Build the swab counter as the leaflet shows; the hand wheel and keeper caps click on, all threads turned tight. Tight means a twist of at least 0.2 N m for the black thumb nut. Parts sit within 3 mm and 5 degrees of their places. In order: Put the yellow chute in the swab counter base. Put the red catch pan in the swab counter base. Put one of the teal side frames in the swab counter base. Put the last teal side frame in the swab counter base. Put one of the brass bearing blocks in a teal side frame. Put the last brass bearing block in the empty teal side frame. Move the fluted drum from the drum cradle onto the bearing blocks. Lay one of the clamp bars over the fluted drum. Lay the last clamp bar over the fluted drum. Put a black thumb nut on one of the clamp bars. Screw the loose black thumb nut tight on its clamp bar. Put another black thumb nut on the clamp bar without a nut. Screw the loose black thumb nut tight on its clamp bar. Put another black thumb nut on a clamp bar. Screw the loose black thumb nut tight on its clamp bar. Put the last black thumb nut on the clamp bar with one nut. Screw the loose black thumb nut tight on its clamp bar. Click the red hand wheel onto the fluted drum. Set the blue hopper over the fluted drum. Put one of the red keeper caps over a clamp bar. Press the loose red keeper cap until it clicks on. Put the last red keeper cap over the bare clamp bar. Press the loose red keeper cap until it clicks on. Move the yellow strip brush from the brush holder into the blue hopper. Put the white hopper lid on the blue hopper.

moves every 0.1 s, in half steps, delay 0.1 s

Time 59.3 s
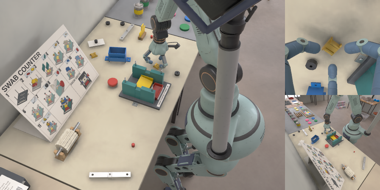C551 R524748503501600500449500414047t500468632i527516632m473516633e542610464

R496492493498514501500
R496510489500516500500
R499526492500514500500
R501522496500508500500
hold
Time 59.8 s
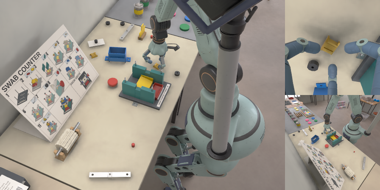C551 R524750501500600499439499421047t500468632i527516632m473516633e540611465

hold
hold
R500516500
R500530500500502500500
R500530500
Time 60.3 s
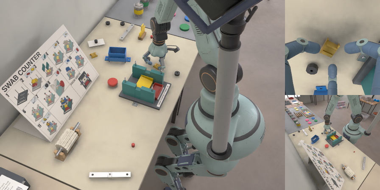C551 R524754501500600499439500421047t500468632i527516632m473516633e539613467

R500520500
R500510500
hold
hold
R500500500t500504500i496498500m504497500
hold
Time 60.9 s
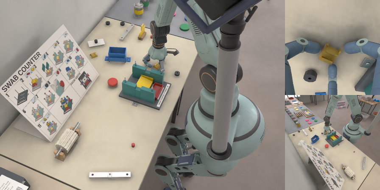C551 R524756501500600499438500421045t500469632i527515632m474515633e538615469

Ri496498500m504497500
Rt500506500i496498500m504498500
Ri496498500m504498500
Rt500501500i496498500m505498500
Ri499499499m502499499
